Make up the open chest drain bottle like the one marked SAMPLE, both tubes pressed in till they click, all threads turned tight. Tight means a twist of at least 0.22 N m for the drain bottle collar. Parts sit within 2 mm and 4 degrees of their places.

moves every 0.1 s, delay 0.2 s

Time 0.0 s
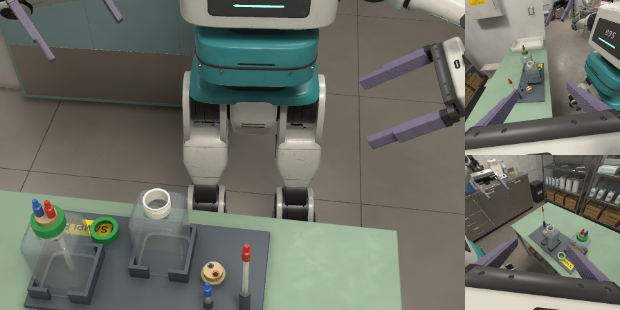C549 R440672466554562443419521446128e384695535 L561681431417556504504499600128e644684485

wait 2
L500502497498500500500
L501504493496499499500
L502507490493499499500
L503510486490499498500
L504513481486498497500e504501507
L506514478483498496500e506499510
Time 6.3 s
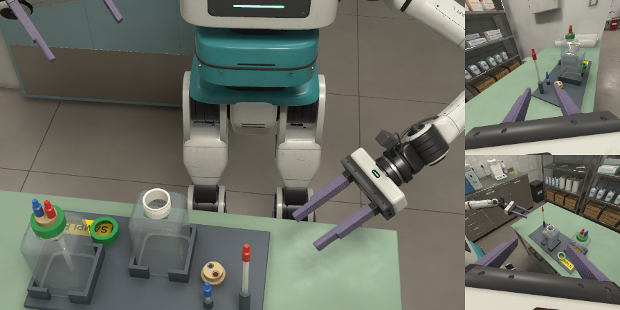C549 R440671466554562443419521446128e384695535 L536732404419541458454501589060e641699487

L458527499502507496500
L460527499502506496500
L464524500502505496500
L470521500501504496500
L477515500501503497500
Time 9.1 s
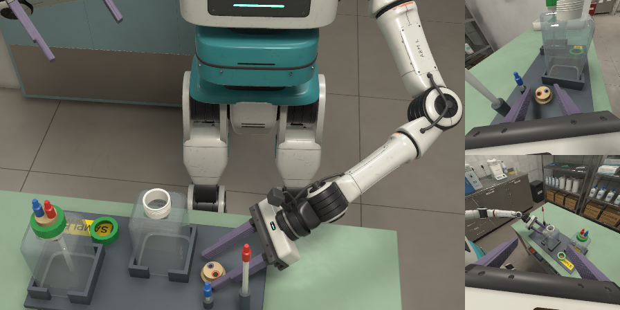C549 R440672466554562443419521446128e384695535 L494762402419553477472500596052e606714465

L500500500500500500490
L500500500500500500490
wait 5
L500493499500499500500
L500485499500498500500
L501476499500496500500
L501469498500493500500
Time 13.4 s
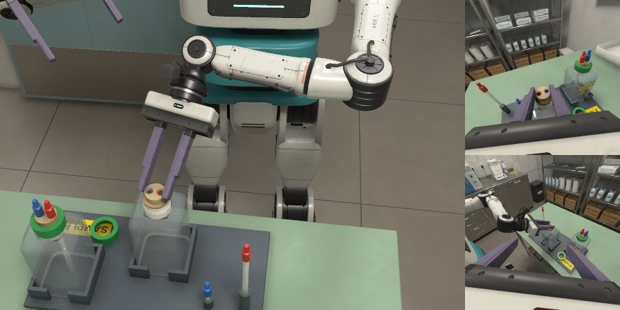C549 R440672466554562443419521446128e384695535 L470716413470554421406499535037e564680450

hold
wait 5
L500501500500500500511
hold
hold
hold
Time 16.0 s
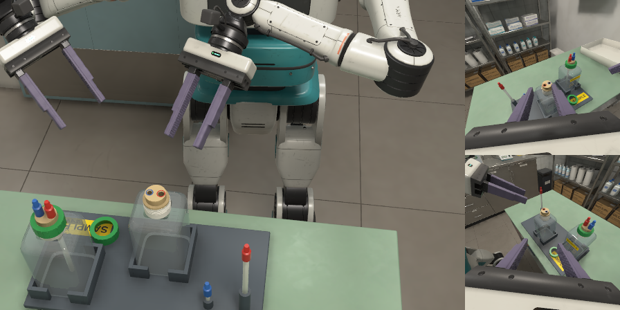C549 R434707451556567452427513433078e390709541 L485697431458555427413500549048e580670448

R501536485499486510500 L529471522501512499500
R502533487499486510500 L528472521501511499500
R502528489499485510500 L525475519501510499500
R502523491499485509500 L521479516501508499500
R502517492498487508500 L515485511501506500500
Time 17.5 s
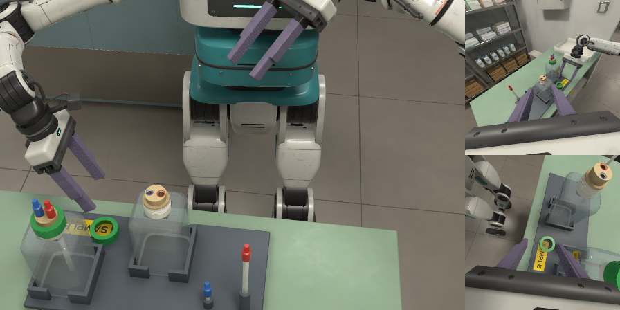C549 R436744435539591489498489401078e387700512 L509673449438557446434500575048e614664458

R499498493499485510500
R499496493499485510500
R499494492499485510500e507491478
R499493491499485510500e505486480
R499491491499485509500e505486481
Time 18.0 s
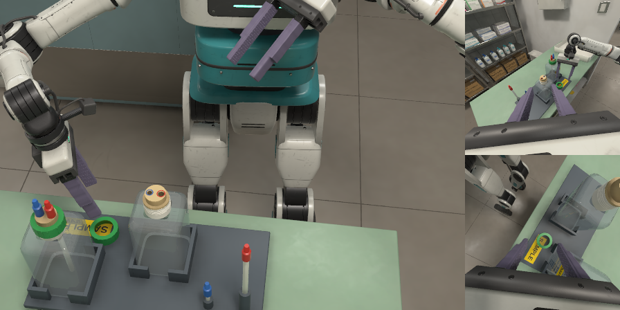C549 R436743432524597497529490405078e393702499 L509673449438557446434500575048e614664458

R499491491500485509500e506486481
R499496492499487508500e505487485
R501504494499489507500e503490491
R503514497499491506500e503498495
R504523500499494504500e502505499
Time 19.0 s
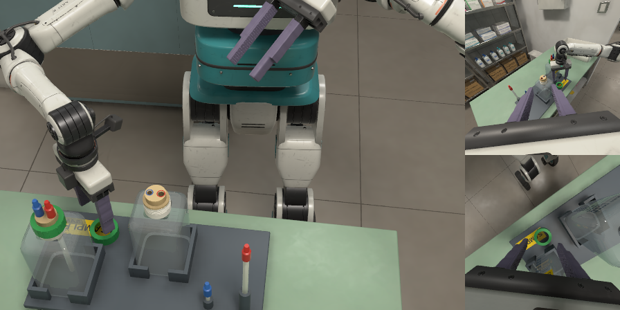C549 R437752427500600500565500424078e397697489 L509673449438557446434500575048e614664458

R501504500
hold
R500500500
hold
hold
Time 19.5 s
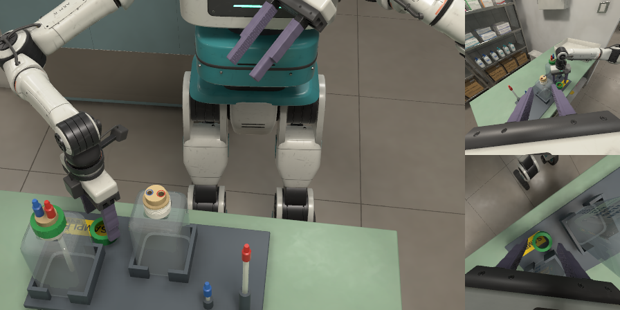C549 R438758428500600500565500424078e397699490 L509673449438557446434500575048e614664458

hold
R500504500
R500509500
R500515500
R500517499
R500515499
R500511500
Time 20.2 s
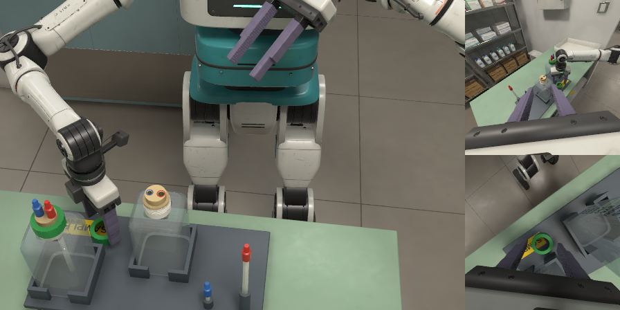C549 R438763428500600500564500424078e397701490 L509673449438557446434500575048e614664458

R500506500
hold
hold
R500500500500500500460
R500500500500500500460
R500500500500500500460
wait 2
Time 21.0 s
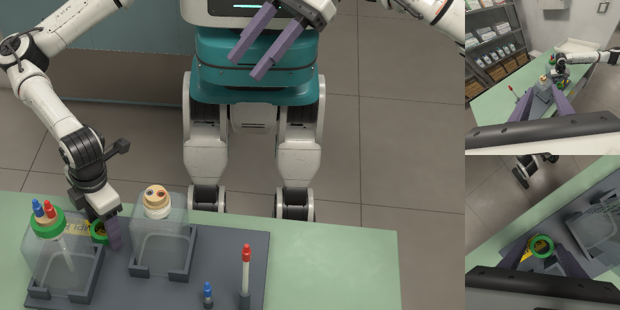C549 R438767428500600500565500424078e397702490 L509673449438557446434500575048e614664458

R500500500500500500460
R500500500500500500490
R500500500500500500490
R500500500500500500490
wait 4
R500494499500499500500
R501486499500498500500
R502478499500496500500
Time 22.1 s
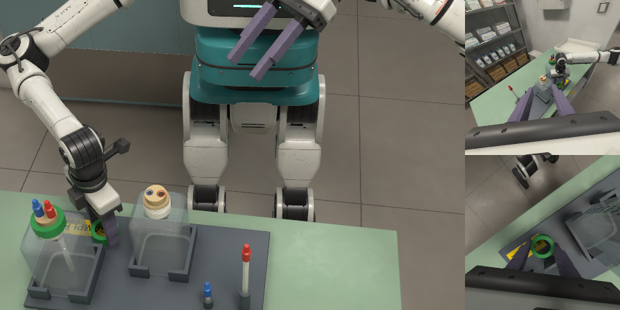C549 R438767428500600500565500424057e397702490 L509673449438557446434500575048e614664458

R504472499500493500500
R505465498500489500500
R507459498500486500500
R508455497500484500500e503481487
R508454497501483500500e503472485
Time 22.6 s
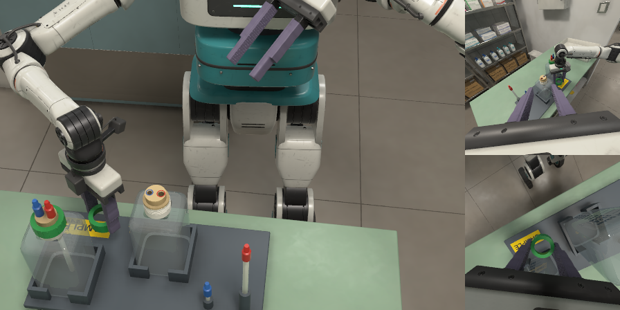C549 R440752427500600500575500434057e397698488 L509673449438557446434500575048e614664458

R508454497501483500500e502464486
R509454496500483500500e502462489
R510456496500483500500e504460489
R512459496500484500500e507462490
R516466494500487500500e510468490
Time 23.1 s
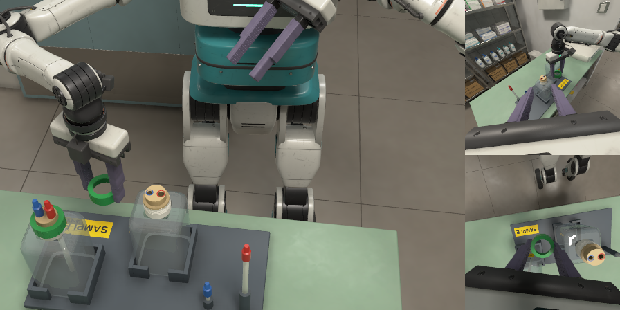C549 R445726425500600500592500461057e399682481 L509673449438557446434500575048e614663458

R521475491500489500500e515471487
R528486489500492500500e519475485
R533494487500495500500e522481483
R533502487
R531507487
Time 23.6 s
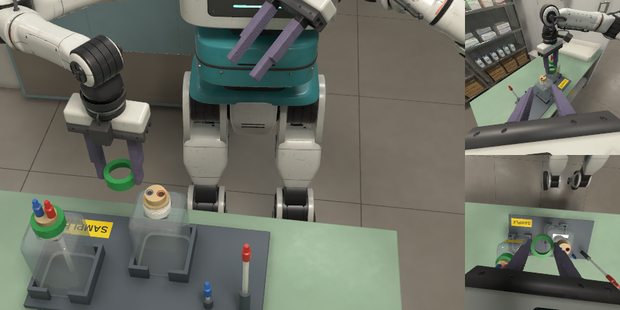C549 R457712420500600500598501482057e406664474 L509673449438557446434500575048e614663458

R525508490
R518505493
R510502496499500499500
hold
hold
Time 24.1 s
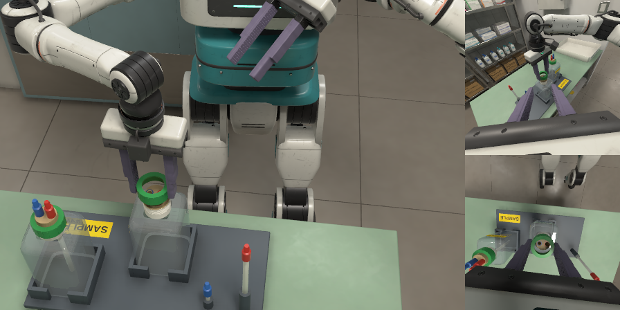C549 R471715415499600500599501483057e417663465 L509673449438557446434500575048e614663458

hold
hold
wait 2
R500502500
R499503501
R499506501
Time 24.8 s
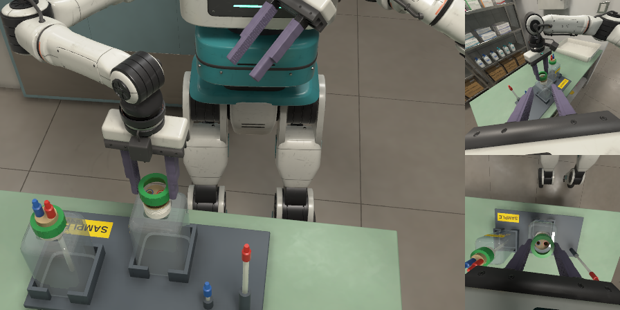C549 R471715415500600500599500483057e417663465 L509673449438557446434500575048e614664458

R500508501
R500510501
R500511500
R500509500
R500506500
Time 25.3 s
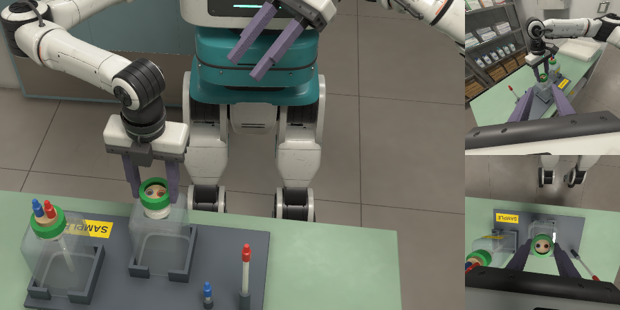C549 R471719415500600500599500483057e416664465 L509673449438557446434500575048e614664458

hold
hold
R500502500500522500500
R499502500500545500500
R499502500500553500500
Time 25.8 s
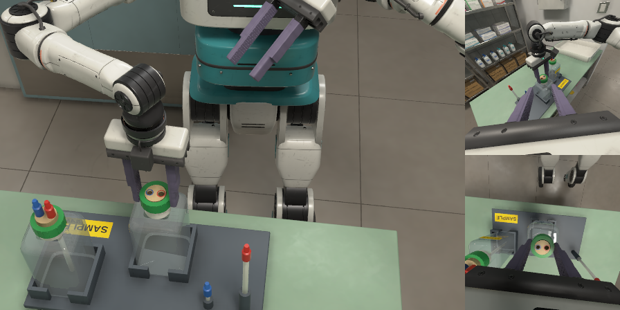C549 R471721415500600500598500479057e416666465 L509673449438557446434500575048e614664458

R499502500500554500500
R500502500500554500500
R500502500501554500500e500494501
R499502501501553500500
R499502501500553500500
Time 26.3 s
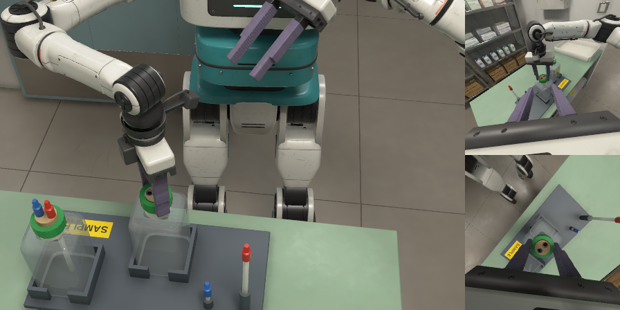C549 R470721415500600500535500406057e416665465 L509673449438557446434500575048e614664458

R500502501501554500500
R500502500501554500500
R500502501501553500500
R500502501501554500500
R500502501501554500500
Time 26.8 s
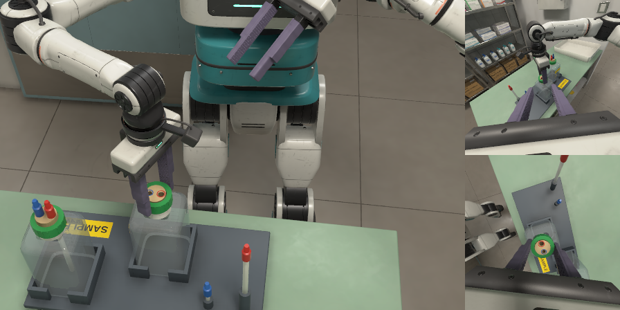C549 R470721415500600500439500421057e416663466 L509673449438557446434500575048e614664458

R500502501501553500500
R500502501501553500500
R500502500501554500500
R500502500500554499500e500494501
R500502500500554499500
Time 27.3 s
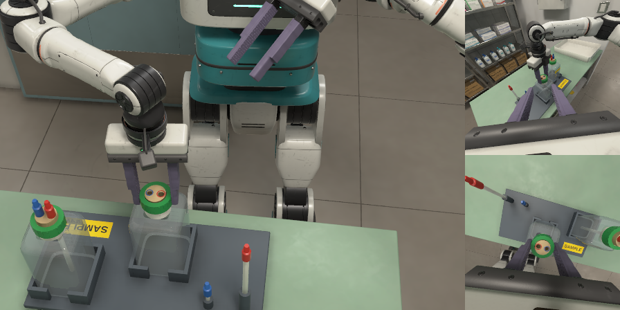C549 R471721415500600500400500510057e416662466 L509673449438557446434500575048e614664458

R500502500500554499500
R500502500500553500500
R500502500500553500500
R500502500500554499500
R500502500500554499500
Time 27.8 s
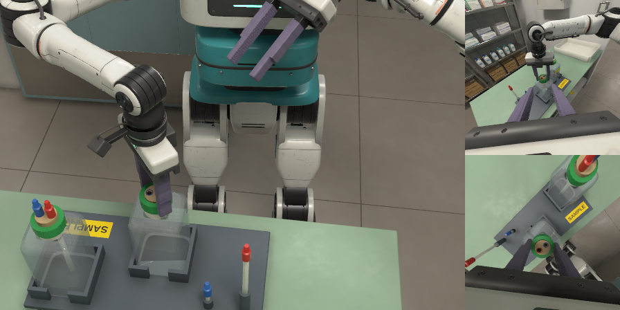C549 R471722415500600500456500590057e416660466 L509673449438557446434500575048e614664458

R500502500500550500511
R500502500500531500500
hold
R500501500500502500500
hold
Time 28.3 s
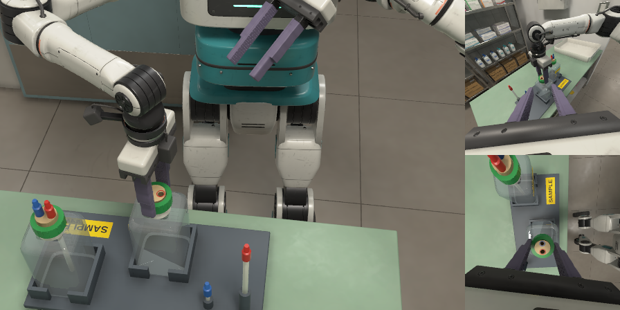C549 R471722415500600500532500595057e416659467 L509673449438557446434500575048e614664458

hold
R500500500500496500500
R500500500500478499500
R500500500500458499500e500499500
R500500500500449500500
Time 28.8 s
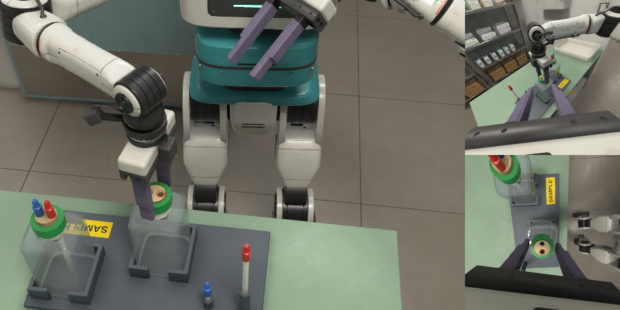C549 R471722415500600500526500597068e416659467 L509673449438557446434500575048e614664458

R500500499499448500500
R500500500500448500500
R500500500500448500500
R500500500500448500500
R500500500500448500500
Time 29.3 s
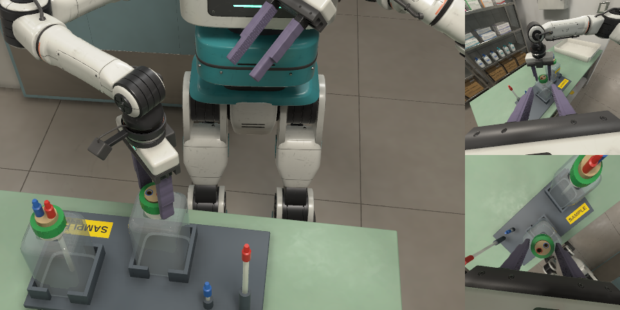C549 R471722415500600500436500577068e416660466 L509673449438557446434500575048e614664458

R500500500499448500500
R500500500500447500500
R500500500500447500500
R500500500500448499500e500499500
R500501500500448500500
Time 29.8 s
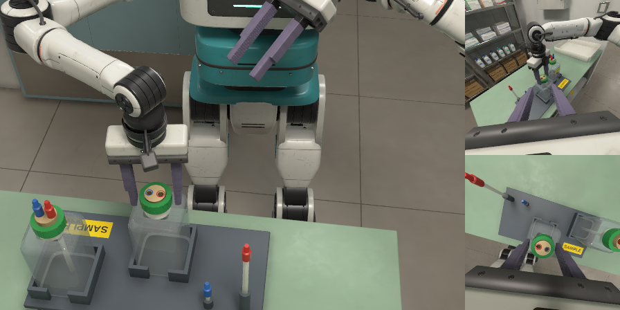C549 R471722415500600500401500487068e416663466 L509673449438557446434500575048e614664458

R500500500500448500500
R500500500500448500500
R500500500500448500500
R500500500500448500500
R500500500500448500500
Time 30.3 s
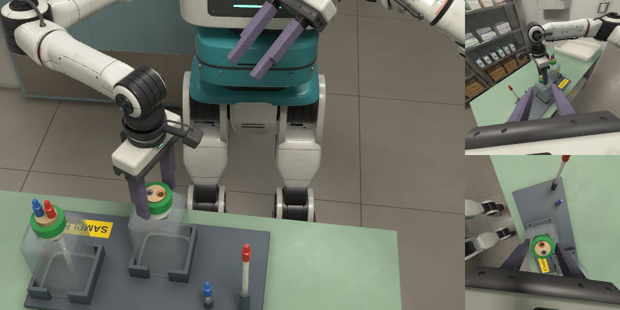C549 R471722415500600500457500410068e416664466 L509673449438557446434500575048e614664458

R500500500500448500500
R500500500500448500500
R500500500500448500500
R500500500500448500500e500499500
R500500500500448500500
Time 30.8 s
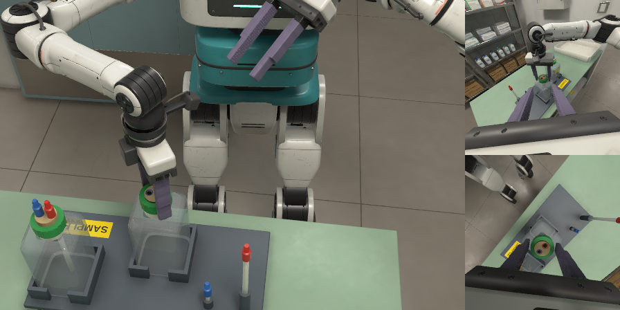C549 R471722415500600500553500415068e416666465 L509673449438557446434500575048e614664458

R500500500500448500500
R500501500500448500500
R500500500500448500500
R500500500500447500500
R500500500500451500500
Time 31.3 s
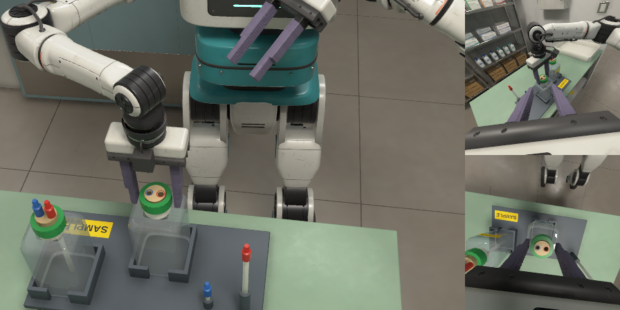C549 R471722415500600500600500498068e416666465 L509673449438557446434500575048e614663458

R500500500500470500500
hold
hold
R500500500500500501460
R500500500500500500460
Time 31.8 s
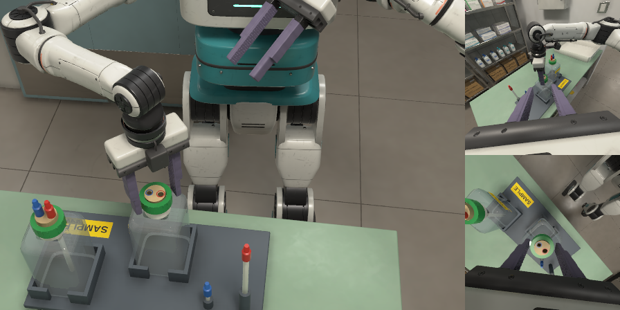C549 R471722415500600500585500553068e416668465 L509673449438557446434500575048e614663458

R500500500500500500460
R500500500500500500460
R500500500500500500490
R500500500500500500490
R500500500500500500490
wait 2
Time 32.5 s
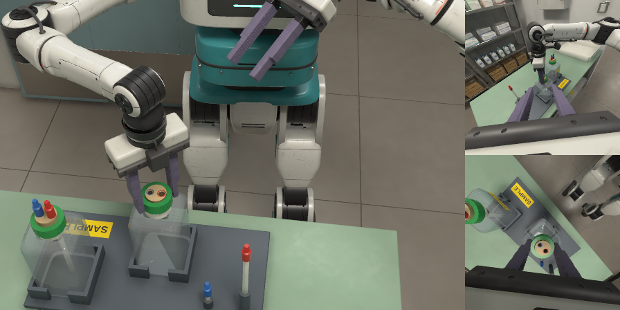C549 R471722415500600500585500553057e416667465 L509673449438557446434500575048e614663458

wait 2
R500500500500522500500
R500500500500545500500e499496501
R500500500500552500500
R500500500500552500500
R500500500500552500500
R500500500500552500500
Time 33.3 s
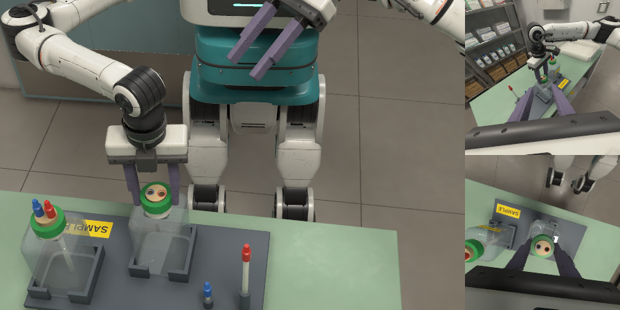C549 R471722415500600500600500493057e416666465 L509673449438557446434500575048e614663458

R500500500500552500500
R500500500501553500500e500495501
R500500500501553500500
R500500500500552500500
R500500500500552500500
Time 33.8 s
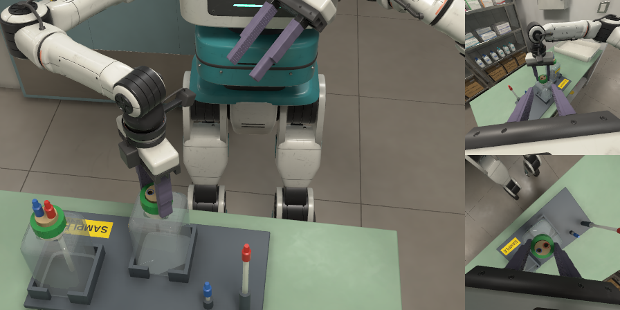C549 R471722415500600500547500412057e416665465 L509673449438557446434500575048e614663458

R500500500501552500500
R500500500500552500500
R500501501500552500500
R500501500500553500500
R500500500500553500500e500495501
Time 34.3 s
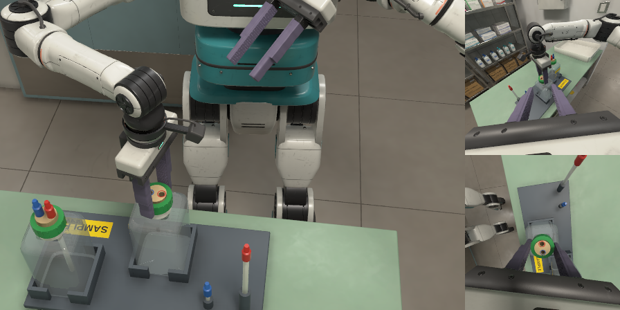C549 R471722415499600500452500412057e416664465 L509673449438557446434500575048e614663458

R501500500500552499500
R500500500500552499500
R501500500500552499500
R501500499500552500500
R501500499500552500500
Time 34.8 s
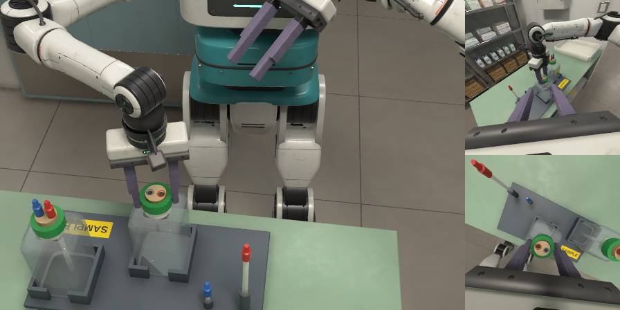C549 R470722415500600500400500493057e416663466 L509673449438557446434500575048e614664458

R500500500500553499500e498496502
R500501500499553499500
R500501500499552500500
R500500499500552500500
R500500499500552500500
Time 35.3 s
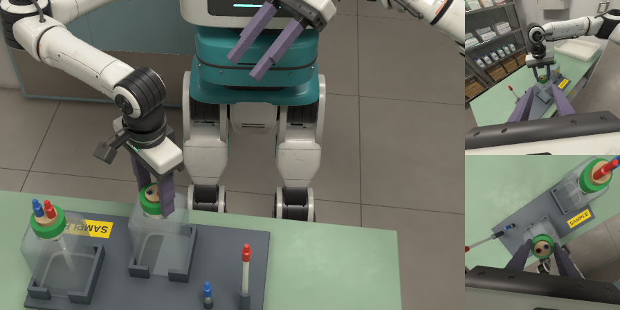C549 R471723415500600500441500581057e416661466 L509673449438557446434500575048e614663458

R500500500500552500500e499495502
R500500500499549500511
R500500500499530500500
R500500499500510500500
R500500499500502500500
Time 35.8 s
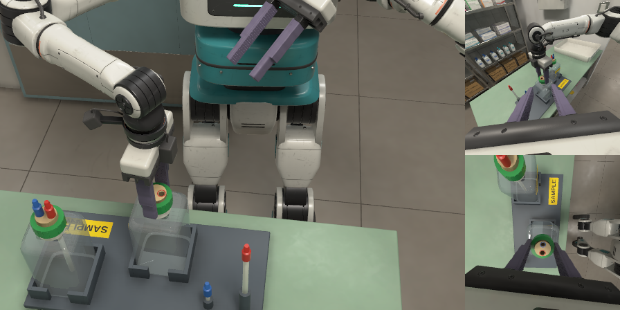C549 R471723415500600500529500596057e416659467 L509673449438557446434500575048e614663458

R500500500500497500500
R500500500500477500500
R500500500500457500500
R500501500500449500500
R500501501500448500500
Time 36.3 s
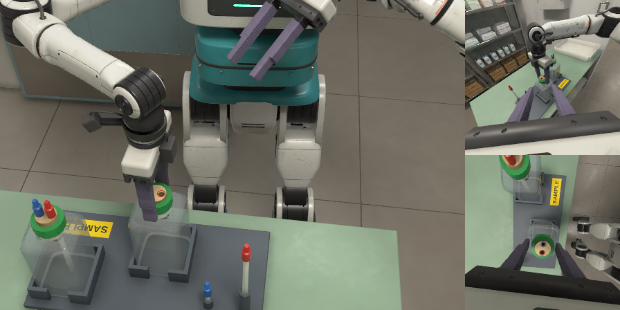C549 R471723415500600500510500600068e416659466 L509673449438557446434500575048e614663458

R500500501500448500500
R500500500500448500500e499500501
R500500499500448499500
R500499499500448499500
R500500500499448500500
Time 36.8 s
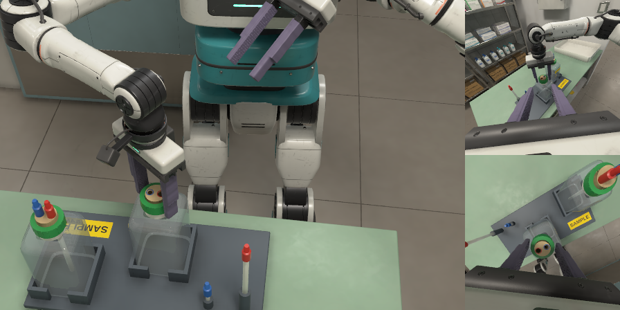C549 R471723415500600500422500562068e416661466 L509673449438557446434500575048e614663458

R500500500499448500500
R500500500500448500500
R499500500500448500500
R500500500500448500500
R500500500500448500500
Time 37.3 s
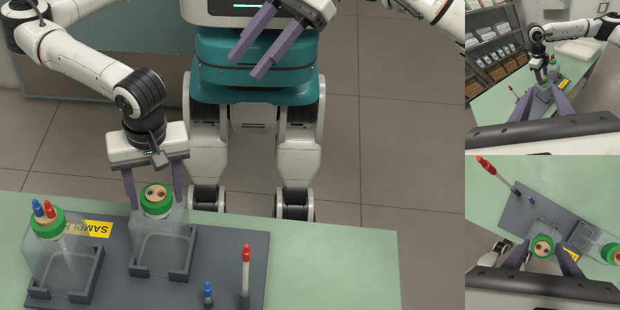C549 R471723415500600500405500468068e416663466 L509673449438557446434500575048e614663458

R500500500500447500500e500500500
R500501500500447500500
R500500500500448500500
R500500501500448500500
R500500500500448500500
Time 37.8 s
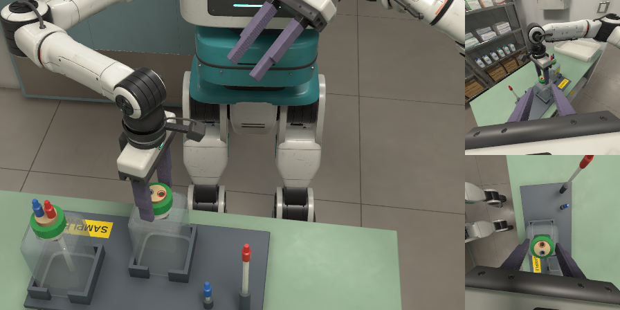C549 R471723415500600500476500403068e416664466 L509673449438557446434500575048e614663458

R500500500500448500500
R500500500500448500500
R500500500500448500500e499499501
R500500500500448500500
R500500500500448500500
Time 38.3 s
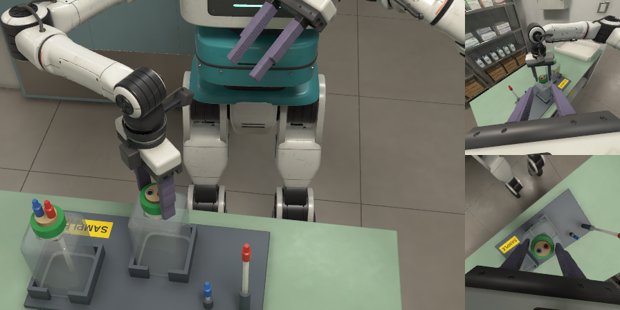C549 R471723415500600500569500427068e416666465 L509673449438557446434500575048e614663458

R500500500500448500500
R500500500500448500500
R500500500500448500500
R500500500500451500500
R500500500500470500500
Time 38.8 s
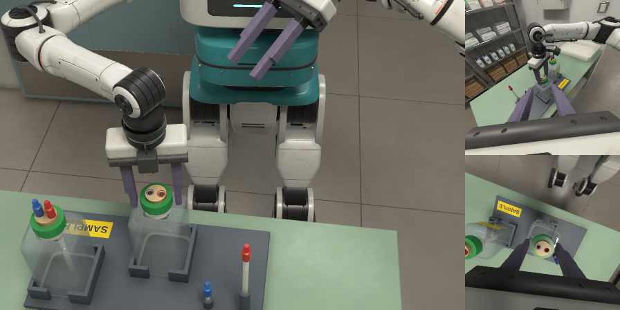C549 R471723415500600500598500518068e416667465 L509673449438557446434500575048e614663458

R500500500500490500500
hold
R500500500500500501460
R500500500500500501460
R500500499500500500460
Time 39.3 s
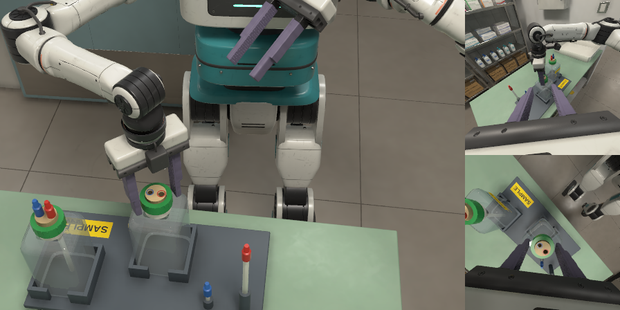C549 R471723415500600500585500553068e416668465 L509673449438557446434500575048e614663458

R500500500500501499460
R500500500500501500490
R501500500500500500490
R500500500500500500490
R500500500
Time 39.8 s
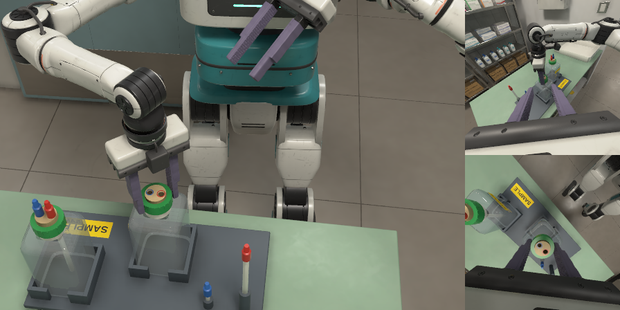C549 R471723415500600500585500552057e416668465 L509673449438557446434500575048e614663458

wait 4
R500500500500522500500
R500500500500544500500e498496502
R500500500500551500500
R500500500500552500500
R500500500500552500500
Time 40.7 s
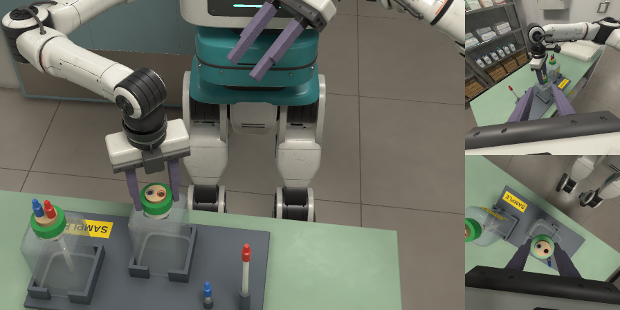C549 R471723415500600500598500522057e416667465 L509673449438557446434500575048e614663458

R500500500500552500500
R500500500500553500500
R500500500500553500500
R500500500500552500500e500494501
R500500500500552500500
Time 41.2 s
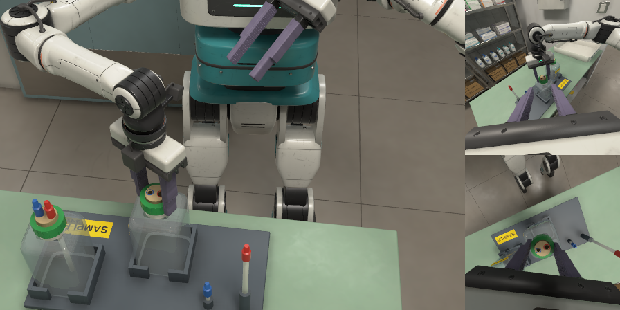C549 R471723415500600500571500430057e416666465 L509673449438557446434500575048e614663458

R500500500500552500500
R500500500500552500500
R500500500500552500500
R500500500500552500500
R500500500500552500500
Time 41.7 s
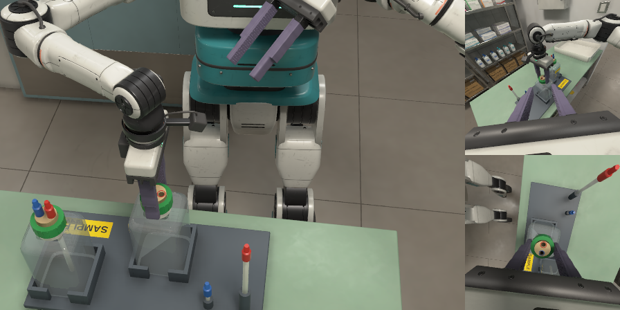C549 R471723415500600500480500402057e416665466 L509673449438557446434500575048e614664458

R500500500501552500500
R500500500501552500500
R501501500500553500500
R500501500500553500500e500494501
R500501500500552500500
